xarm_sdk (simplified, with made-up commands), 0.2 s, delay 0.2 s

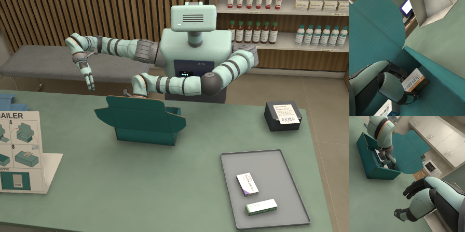R 356 -434 132, 22 12 -97, 84 48 25, 35, tips 13 15 104, 18 63 105, 4 63 105. L 495 -221 22, 19 -2 -98, -98 7 -19, 29, tips 14 -18 104, 18 -59 105, 4 -59 105. Base. Camera 1428 129 967, -73 -14 -67, -15 99 -4
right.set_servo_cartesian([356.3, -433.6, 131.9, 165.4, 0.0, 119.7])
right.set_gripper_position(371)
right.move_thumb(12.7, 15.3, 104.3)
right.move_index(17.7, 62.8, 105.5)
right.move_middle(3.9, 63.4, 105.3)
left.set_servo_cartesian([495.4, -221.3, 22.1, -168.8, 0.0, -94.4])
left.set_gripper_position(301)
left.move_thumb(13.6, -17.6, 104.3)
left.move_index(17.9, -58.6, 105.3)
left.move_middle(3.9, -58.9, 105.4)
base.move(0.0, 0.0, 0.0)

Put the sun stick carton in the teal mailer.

right.set_servo_cartesian([356.6, -433.9, 131.6, 165.4, 0.0, 119.7])
right.set_gripper_position(374)
right.move_thumb(12.8, 15.1, 104.3)
right.move_middle(3.8, 63.9, 105.2)
left.set_servo_cartesian([495.5, -221.4, 21.6, -168.8, 0.0, -94.4])
left.set_gripper_position(310)
left.move_thumb(13.5, -16.5, 104.3)
left.move_index(17.9, -59.6, 105.3)
left.move_middle(3.9, -59.9, 105.4)
base.move(0.1, 0.1, 0.0)
